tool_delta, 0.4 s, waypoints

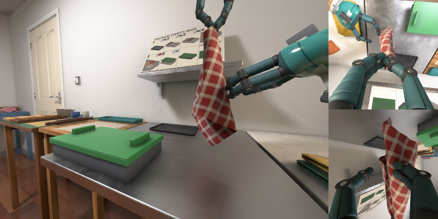R 192 -28 276, -36 37 85, -92 0 -39, 43, tips 0 -31 145, 12 30 146, -12 30 146. L 139 -213 315, 9 99 7, -92 6 38, 0, tips 0 8 146, 12 -4 147, -12 -4 147. Base. Head 24 4. Camera 158, 0 7 100, 100 0 0

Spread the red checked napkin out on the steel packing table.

R500500500500500500501t500500500i500499500m500499500 L500500500t500488495i500510496m500510495 B500500500
